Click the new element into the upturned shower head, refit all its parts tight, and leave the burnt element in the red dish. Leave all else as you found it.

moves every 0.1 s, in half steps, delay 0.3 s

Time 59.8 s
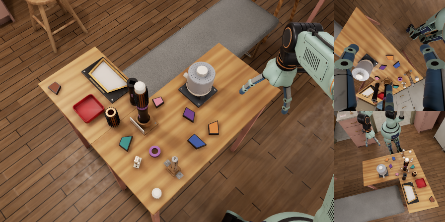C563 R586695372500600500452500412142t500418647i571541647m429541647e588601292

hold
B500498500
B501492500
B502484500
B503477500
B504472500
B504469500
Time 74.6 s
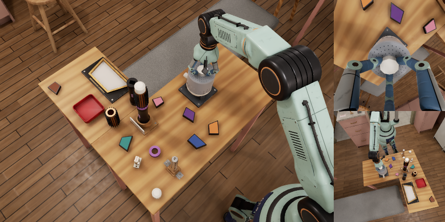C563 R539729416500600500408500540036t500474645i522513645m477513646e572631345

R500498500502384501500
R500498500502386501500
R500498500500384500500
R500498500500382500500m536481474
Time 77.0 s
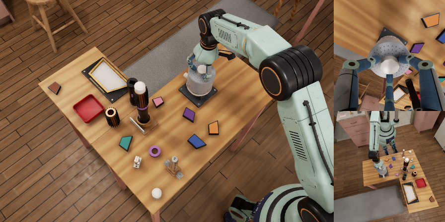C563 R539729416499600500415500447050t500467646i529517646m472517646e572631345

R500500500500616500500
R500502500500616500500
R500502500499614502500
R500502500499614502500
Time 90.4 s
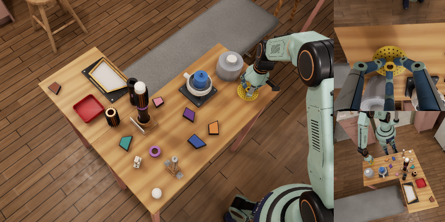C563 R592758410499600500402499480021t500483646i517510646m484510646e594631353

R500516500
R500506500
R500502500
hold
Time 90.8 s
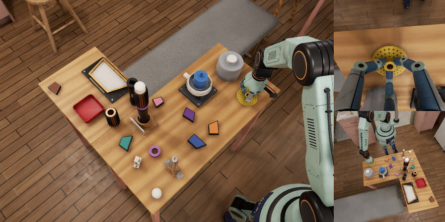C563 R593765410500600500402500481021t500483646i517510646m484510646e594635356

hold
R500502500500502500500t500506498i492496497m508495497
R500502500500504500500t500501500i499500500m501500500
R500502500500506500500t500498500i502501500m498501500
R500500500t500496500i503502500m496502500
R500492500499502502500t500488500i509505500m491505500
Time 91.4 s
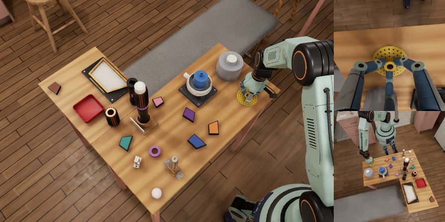C563 R593765410500600501402500483022t500482647i517510647m483510647e594635356

R497474500t500476499i521513499m479512499
R485430503500504500500t500478500i518511500m482510500
R469392504500508500500t500487500i512507500
R447388507500514500500
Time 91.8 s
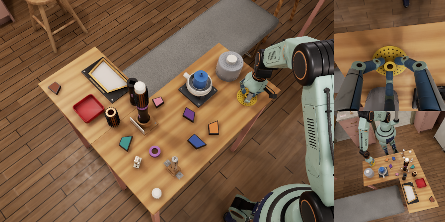C563 R593763410499600500401499485045t500469647i526515647m474515647e594634355

R429402511498520499500t500499500
R412420513498528499500
R402434515500534500500
R392448515499536502500
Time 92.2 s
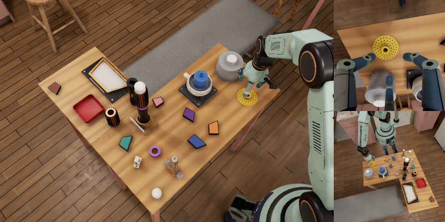C563 R584742411499600501400500493071t500457647i538522647m462522647e590623345

R388462514499534502500
R387484516499528502500
R389504516499522502500
R416532511500516500500
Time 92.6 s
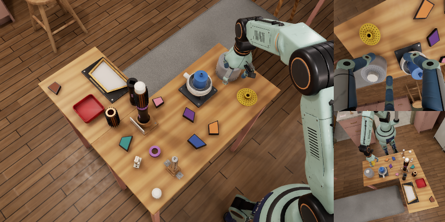C563 R559728414500600501402500521072t500456647i538522647m462522647e581623342

R444554507500510500500
R474560505
R493554502
R500536500
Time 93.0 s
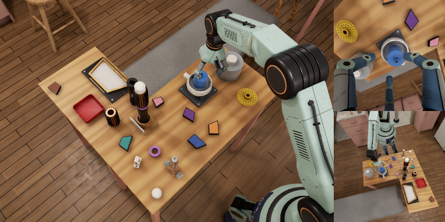C563 R542732416501600500406501533072t500456647i538522647m462522647e572633346

R501520498502498501500
hold
hold
R500500500
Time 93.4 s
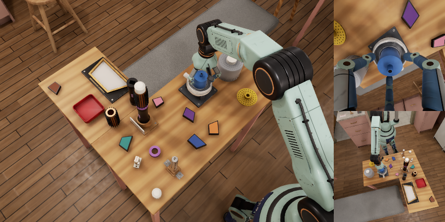C563 R539741417500600500406500534072t500456647i538522647m462522647e570637348

hold
Rt500505500i496497500m504497500
hold
Rt500505500i496498500m504497500
Rt500505500i495498500m505498500
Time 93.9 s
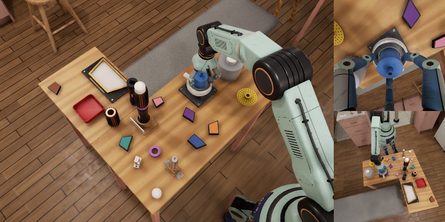C563 R539742417500600500406500533071t500457647i538522647m462522647e570637348

Rt500505500i495498500m505498500
Rt500505500i496497500m505498500
Rt500505500i496497500m505497500
Rt500501500i500499500m505497500
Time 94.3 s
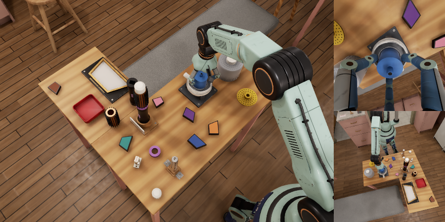C563 R539742417500600500406500533056t500465647i531518647m469518647e570637348

Rt500505498i494496498m506496498
Rt500510497i487493496m512493496
Rt500515495i481490493m516490493
R500492500t500514496
R500478500i483490494
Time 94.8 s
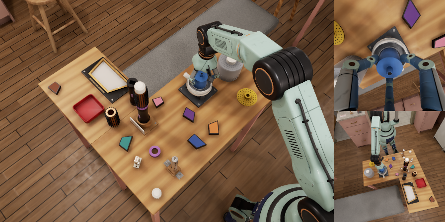C563 R539742417500600501406500533053t500466647i531517647m471517647e570637348

R500452500
R500430500
R503422500
R509432492498502499500
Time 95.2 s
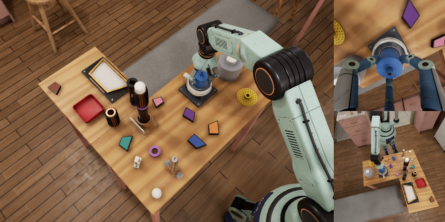C563 R539737417500600501406500533051t500467646i529517646m471516646e571634347

R529462472498508499500
R554496450500516500500
R571528434499524502500
R578550426499530502500
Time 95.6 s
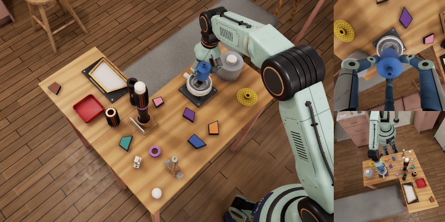C563 R541724415500600500406500535051t500467646i529517646m471516646e574626342

R578566426498530499500
R575578429498528499500
R562586439498522499500
R550588452500514500500
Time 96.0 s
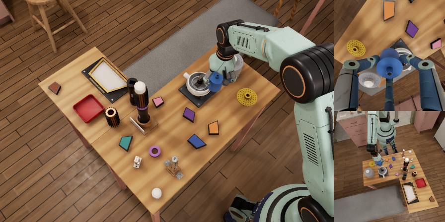C563 R556731401499600500414499552051t500467646i529517646m471516646e580617335

R529576472501506498500
R510560490
R501538498
R500522500
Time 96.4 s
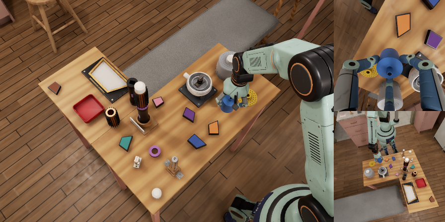C563 R569750389499600500422499563051t500467646i529517646m471516646e582620339

hold
hold
hold
R500502500i484489494m516492494
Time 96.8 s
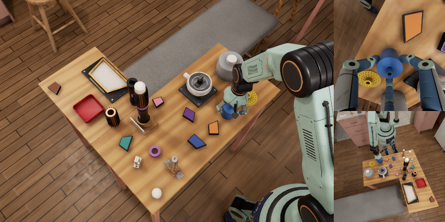C563 R570757388500600500422500563051t500467646i529517646m471516646e581623342

R500504500
hold
hold
R500504500500502500500t500507498i492494497m508496497
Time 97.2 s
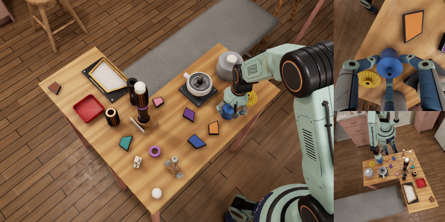C563 R570757388500600501422500563051t500467646i530517646m472517646e581623342

R500502500500504500500t500501500i499500500m500499500
R500502500500506500500t500498500i502501500m498501500
R498500499t500496500i503502500m496502500
R498490499500502500500t500490500i508505500m491505500
R499474502t500491500
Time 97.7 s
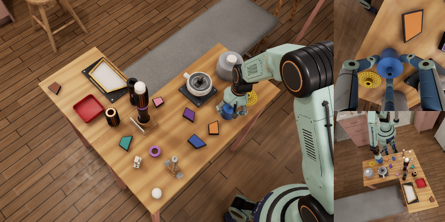C563 R570757388500600500424500565054t500466647i531518646m470518646e581623342

R494438508500502500500t500494500i505503500m494503500
R482408517500508500500m498501500
R464404533499518502500
R448418551497528500500
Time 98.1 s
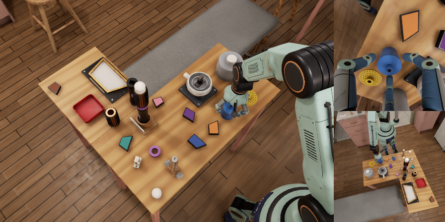C563 R568748389500600501426500567072t500456646i538522646m462522646e582619338

R435436564498540499500
R425450571500550500500
R421466573500552500500
R425484571500546500500
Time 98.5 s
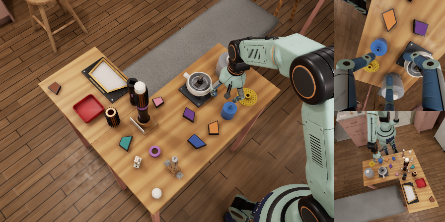C563 R559732399500600500440500580072t500456646i538522646m462522646e580617335

R436506559499534502500
R453524544500524503500
R473530525502514501500
R491524508
